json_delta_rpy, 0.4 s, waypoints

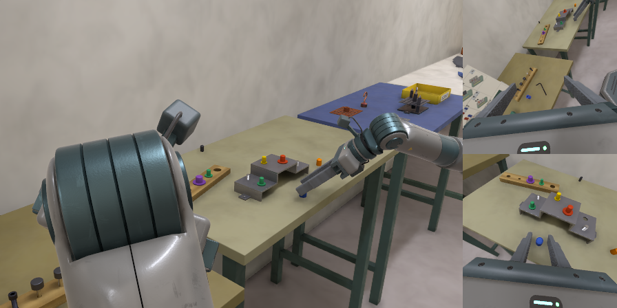R 622 -206 31, 68 23 -70, 32 -95 0, 41. L 460 464 261, 63 -47 -62, -75 -57 -33, 128. Base. Camera 103 716 544, 59 -71 -38, -76 -65 2

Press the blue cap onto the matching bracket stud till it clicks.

{"right": {"position": {"x": 1.8, "y": 0.3, "z": -7.8}, "rotation": {"roll": 0.0, "pitch": -0.1, "yaw": 0.0}}, "left": {"position": {"x": -0.2, "y": -0.2, "z": 0.2}}}
